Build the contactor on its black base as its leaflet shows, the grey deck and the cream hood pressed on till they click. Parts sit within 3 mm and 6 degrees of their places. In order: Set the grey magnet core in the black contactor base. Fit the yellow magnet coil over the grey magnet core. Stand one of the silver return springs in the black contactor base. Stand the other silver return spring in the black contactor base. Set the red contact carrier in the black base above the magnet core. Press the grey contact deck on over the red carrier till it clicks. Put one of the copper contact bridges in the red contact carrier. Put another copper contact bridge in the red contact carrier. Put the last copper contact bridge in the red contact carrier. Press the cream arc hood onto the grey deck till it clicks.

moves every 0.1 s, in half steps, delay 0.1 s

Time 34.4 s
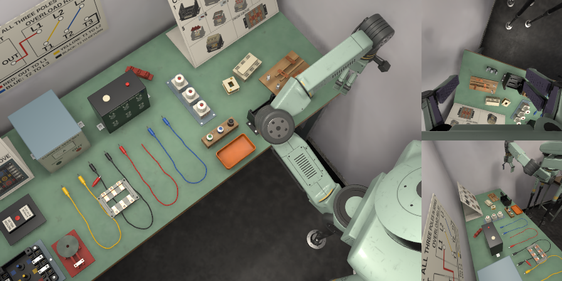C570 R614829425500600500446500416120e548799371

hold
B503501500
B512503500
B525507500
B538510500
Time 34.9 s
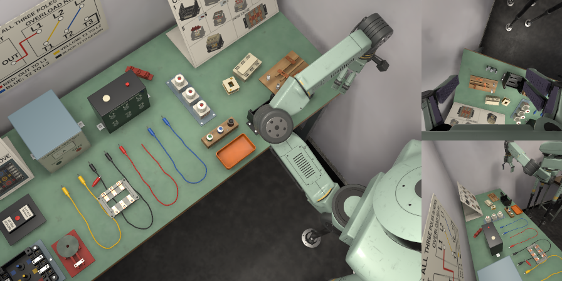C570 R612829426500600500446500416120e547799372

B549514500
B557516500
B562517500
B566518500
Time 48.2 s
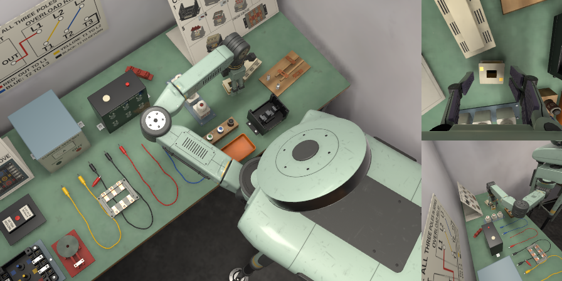C570 R526894450500600500546500411072e465834384

R500526500500500498472
R500514500
R500506500
hold
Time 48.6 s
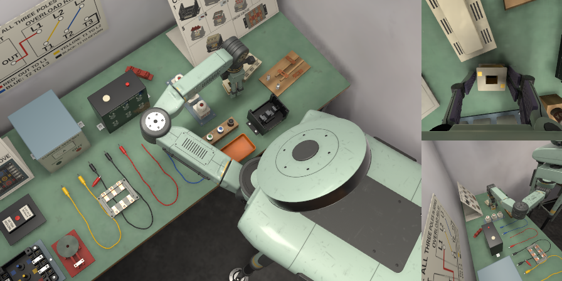C570 R526898450500600500546500411062e464837384

hold
hold
R500476500e498494498
R500448500500500500491e502482500
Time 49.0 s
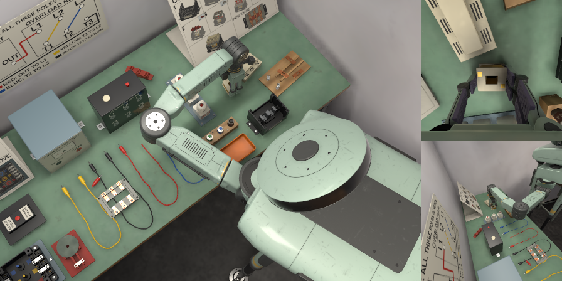C570 R526898450500600500546500411051e464837384

R500420500
R502412498
R512408490
R527418474500496502500
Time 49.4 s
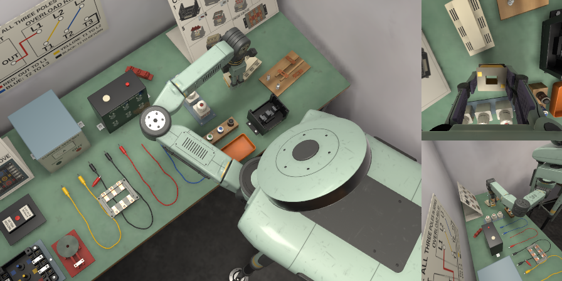C570 R526882450501600500546500411051e465831384

R551444450500492502500
R573470431500488500500
R585488417500486500500
R588496414498486500500
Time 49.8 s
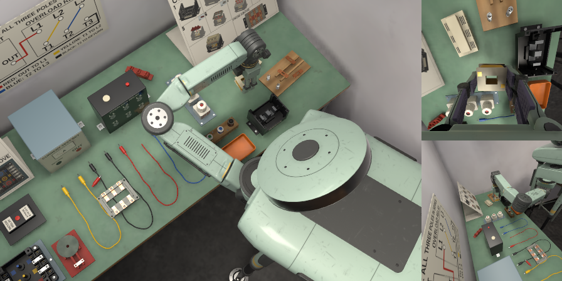C570 R538872439499600501552501414051e467823384

R581502419498486500500
R570506433498488498500
R556520445498490498500e520498524
R544532459498492498500
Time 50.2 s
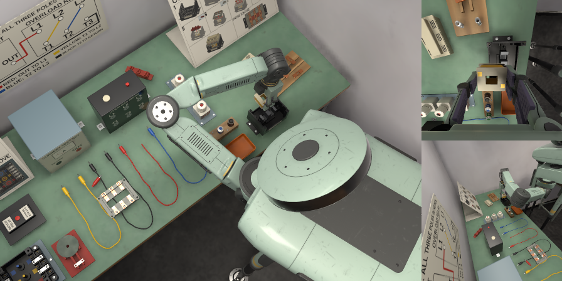C570 R554873424499600501559501419051e471817387

R527540474
R512536488
R503528496
R502520500
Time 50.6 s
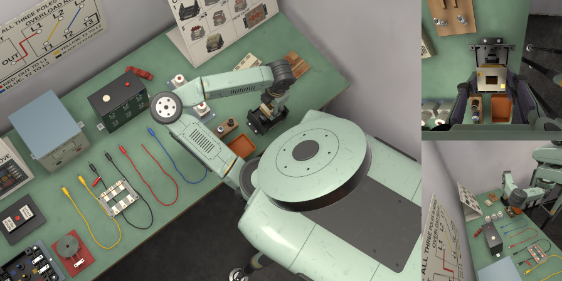C570 R558880419500600500561500421051e473819391

R500510500
hold
hold
hold
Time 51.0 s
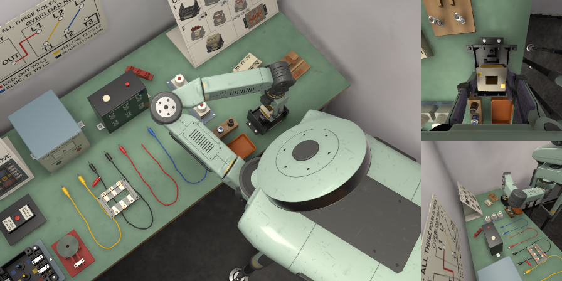C570 R559882419500600500561500421051e473820391

hold
R500514502
R500526500
R502530500
R502524500500500498500
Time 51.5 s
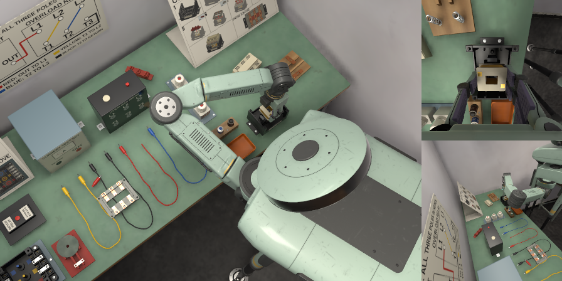C570 R558885419500600500561500421051e473821391

R500522500
R498522500
R500520500
R500518498
